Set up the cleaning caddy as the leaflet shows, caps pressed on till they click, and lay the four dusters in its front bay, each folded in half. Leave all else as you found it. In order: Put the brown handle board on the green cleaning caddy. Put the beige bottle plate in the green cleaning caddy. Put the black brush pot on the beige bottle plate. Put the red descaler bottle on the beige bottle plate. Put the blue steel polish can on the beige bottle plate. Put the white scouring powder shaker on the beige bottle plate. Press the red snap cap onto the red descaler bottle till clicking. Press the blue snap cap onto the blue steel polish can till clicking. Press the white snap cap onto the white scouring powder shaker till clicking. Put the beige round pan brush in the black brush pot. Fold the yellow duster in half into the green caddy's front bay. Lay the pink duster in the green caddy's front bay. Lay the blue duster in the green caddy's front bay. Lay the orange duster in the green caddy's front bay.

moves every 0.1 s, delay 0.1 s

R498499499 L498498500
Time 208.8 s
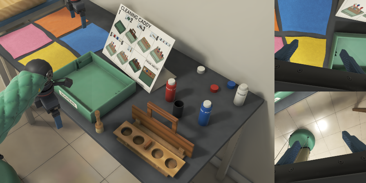C547 R421723422500600500558500419110e370667306 L422734590500600500559500419110e302695625

R501498500500501500500 L498498500500501500500
R505498501500502500496 L497499500500503499500
R513499503500505500500 L496499499501506498500
R522500504500509500492 L494499499502509497500
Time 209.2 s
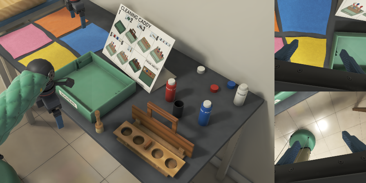C547 R424723422500600500556500417106e372668307 L422734589501600500555500417110e301696625

R530499506500512500500e517485517 L493498497502512497500
R533499507500513499500e515471522 L493499497502513497500
R535498508500514499495e516467526 L492498496502515496500
R538499508500515499500 L491499497501516495500
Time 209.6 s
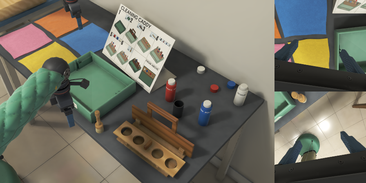C547 R438724425499600500539500408097e378660314 L420734588506600503538500408110e297696628

R539499508500516499496 L491498496501516495500
R540499508500516499500 L492499495501516495500
R540499508500515500496 L492498495501516495500
R541499508500516499500 L491499496501516495500
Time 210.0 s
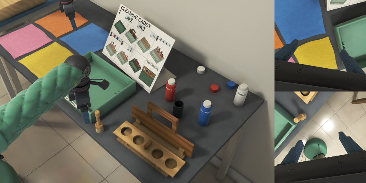C547 R455724428499600500518500402089e384650325 L417734586514599502516500401110e292698631

R541499509500516499496 L491499495500516495500e493504504
R540498508501516499500 L491499495500516495500e493506504
R540498508501516499496 L491497495500516495500e493508504
R541498508500516499500 L491498494499517495500e493510504
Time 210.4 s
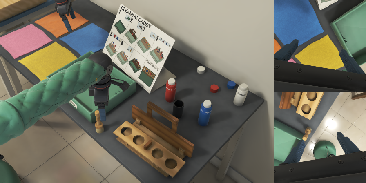C547 R472724432499600500495500400081e391643337 L414734584521598499493500400110e287699634

R540499509500515499496 L491499495499516495500
R540499509500515499500 L491499495499516495500
R539499508500515499495 L491499494499516495500
R540499508500516499500 L491498494498516496500
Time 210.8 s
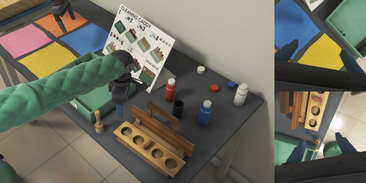C547 R489725435499600500474500404072e399638351 L411734582526596492470500404110e281703636

R540498508500516499496 L491498494498516496500
R541498509500516499500 L491498494498517495500
R540499508500515499496 L490499494497516495500
R540499509500515499500 L490498495497516496500
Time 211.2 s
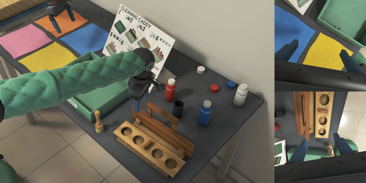C547 R507725439499600500453500412064e406638365 L407734580530594483449500414110e277707638

R538498508500515499497 L490498494497515496500e497509501
R534498507500514499500 L491498494497514497500
R527498505500511499500 L493498495498511497500
R517497503500507499500 L495498497498508498500
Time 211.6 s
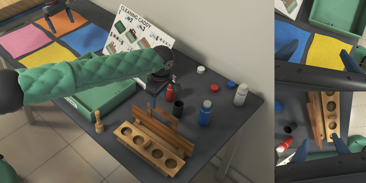C547 R520726441499600500438500422061e412642376 L405734578529592474435500424110e274709639

R508498502500504499500 L496498498499505499500
R502497501
hold
R498498499500500500500
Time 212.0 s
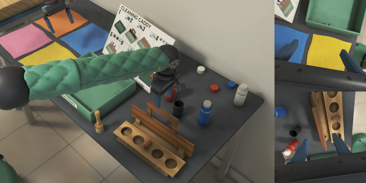C547 R524726442500600500434500425061e414643381 L404733577529591472430500428110e273710639

R498498500
hold
hold
R497496500 L497498500
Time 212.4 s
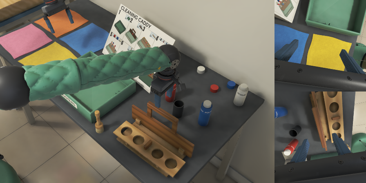C547 R524726442500600500434500425061e414643381 L404734577529591472430500428110e273710639

R497495500
hold
L498498501
hold
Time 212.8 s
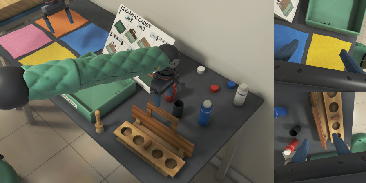C547 R524725442500600500434500425061e414643381 L403733577529591472430500428110e273710639

hold
R498500500500500500497
R498504500500500500494
R498511499
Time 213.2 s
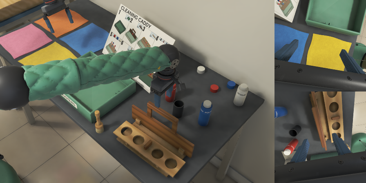C547 R524726442500600500434500425058e414644381 L403733577529591472430500428110e273710640

R498517499500500500493
R499523499
R499525500500500499494e511515514
R499526500e510515514
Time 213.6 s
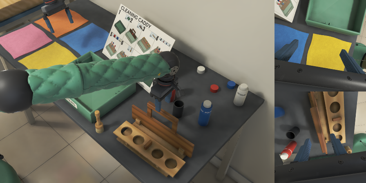C547 R524736442500600500434500425045e416647381 L404733577529591472430500428110e273710639

R498526500500500499497
R498524499
R499520499
R498514499
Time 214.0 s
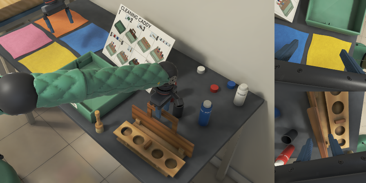C547 R524745442500600500434500425042e417650382 L403733577529591472430500428110e273710640

R498508500
R498501500
hold
R498498500500500500460
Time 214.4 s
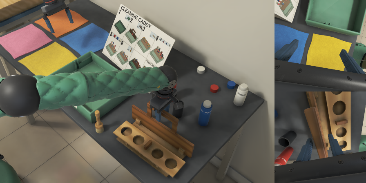C547 R524749442500600500434500425042e418652382 L403733577529591472430500428110e273710640

R499498500500500500460
R499498500500500500460
R498497500500500500477
hold
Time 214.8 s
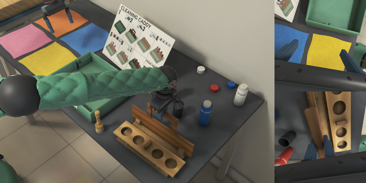C547 R524749442500600500434500425018e418652382 L404733577529591472430500428110e273710640

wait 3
R498494500
R499490500
R499482500
R498475500
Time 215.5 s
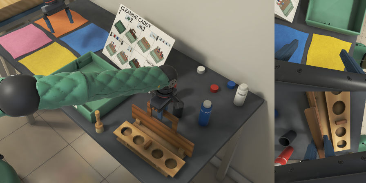C547 R524747442500600500434500425018e418651382 L404733577529591472430500428110e273710640

R498465500
R497459500
R493456506
R486460513
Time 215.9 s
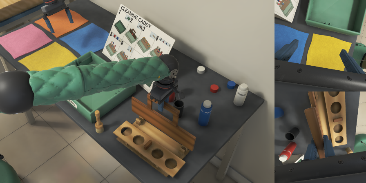C547 R524732443500600500434500425018e415645381 L403733577529591472430500428110e273710640

R477469523500501500500e497484516
R470482530e498487515
R466492535e502499509
R466497535e504504507
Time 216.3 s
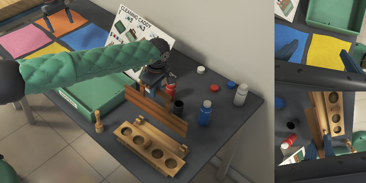C547 R515724452500600500433500426018e412639382 L403733577529591472430500428110e273710640

R466499534500501500500
R466497535 L499498499
R465496535500501500500e506504512
R465496536e507507512
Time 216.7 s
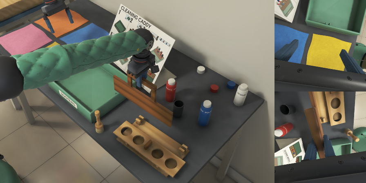C547 R500724468501600500432500426018e410636382 L404733577529591472430500428110e273710639

R466498535
R466498535
R466497535500501500500e508506517
R465496534e509509516
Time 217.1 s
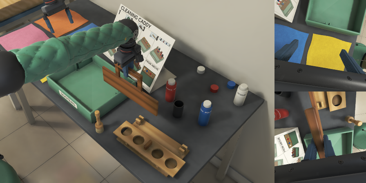C547 R488725481501600500432500427018e410634385 L404733577529591472430500428110e273710639

R465498534
R466498535501501500500e507503523
R467497535e510508522
R466497534500501500500e509506525
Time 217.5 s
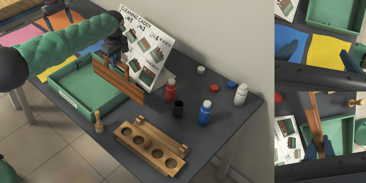C547 R475725495501600500431501428018e411635388 L403733577529591472430500428110e273710639

R465497535
R465498535e507504530
R465497536500501500500e510510528
R466498534e508508529
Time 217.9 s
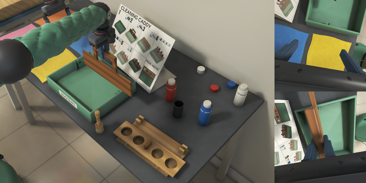C547 R461724510501600500430500428018e412634395 L403733577529591472430500428110e273710639

R469499532
R472501528e507507529
R480507520e512518520
R488514511e513521515
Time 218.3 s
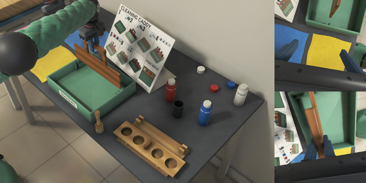C547 R449726523501600500430500429018e415636405 L403733577529591472430500428110e273710639

R495514503
R498508500
R499502499
hold
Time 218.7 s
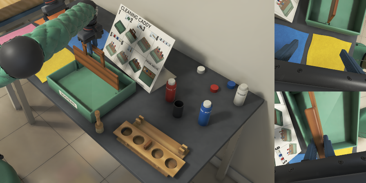C547 R448731524500600500430500429018e416639406 L403733577529591472430500428110e273710639

hold
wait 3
R499498499
R499499499
hold
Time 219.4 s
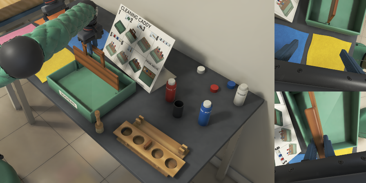C547 R448731524500600500430500429018e416639406 L403733577529591472430500428110e273710639

hold
hold
R498498499
R498499499500501500500
R497501499
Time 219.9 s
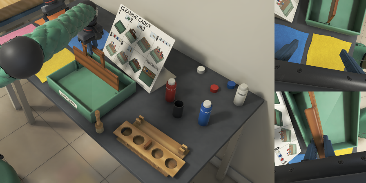C547 R448732524500600500429500429018e416639406 L403733577529591472430500428110e273710639

R497503500
R498504500
R499505500
R499506500
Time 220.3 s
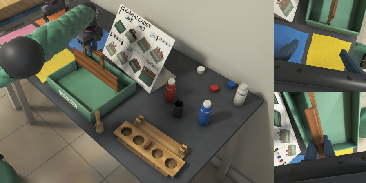C547 R447734524500600500429500429018e417640406 L403733577529591472430500428110e273710639

R498506500
R498505500
R499505499
R499506499
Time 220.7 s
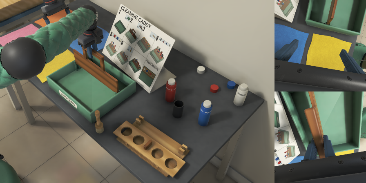C547 R447737524500600500429500429018e417641407 L403733577529591472430500428110e273710639

R499506499
R499505500
R499504500
R499502500
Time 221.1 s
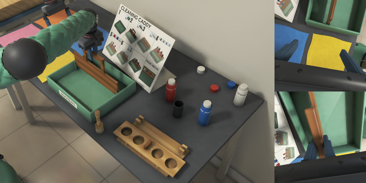C547 R447741524500600500429500429018e418642407 L403733577529591472430500428110e273710639

R499500500
hold
hold
R499498499
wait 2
R499499500
R499500500
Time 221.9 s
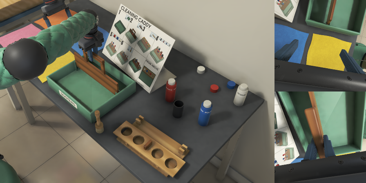C547 R447741524500600500429500429018e418642407 L403733577529591472430500428110e273710639

R499502500
R499503499
R498505499
R498506500
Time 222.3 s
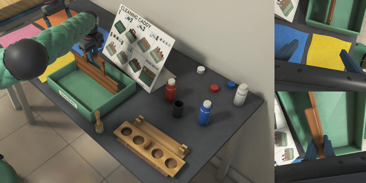C547 R447743524500600500429500429018e418643408 L403733577529591472430500428110e273710639

R499507500
R499507500
R499507500
R499507500
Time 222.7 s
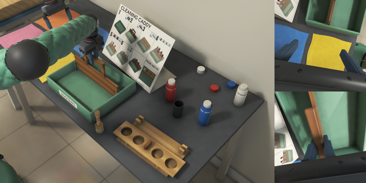C547 R447747524500600500429500429018e419645409 L403733577529591472430500428110e273710639

R499506499
R499505499e506513507
R499506499e506513507
R499507499e505511509
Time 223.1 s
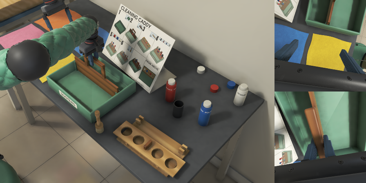C547 R447748524500600500429500429018e420646409 L403733577529591472430500428110e273710639

Re504508509
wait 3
R499503499
R499500499500500500522
R499499499
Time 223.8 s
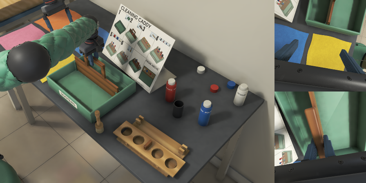C547 R447748524500600500429500429018e420646409 L403733577529591472430500428110e273710639

hold
hold
R498498499
hold
